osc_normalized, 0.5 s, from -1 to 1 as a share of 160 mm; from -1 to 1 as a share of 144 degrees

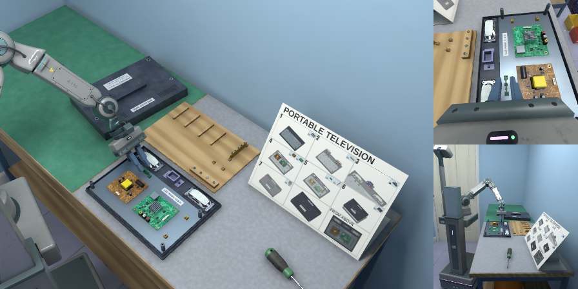R 12 -474 60, -61 -18 -77, -28 96 0, 18. Base. Camera -960 -157 1286, 56 -35 -75, -53 -85 -1

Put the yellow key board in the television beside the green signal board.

[-0.072, -0.292, 0.171, -0.046, -0.053, 0.113, 0.60, 0.000, 0.000, 0.000]
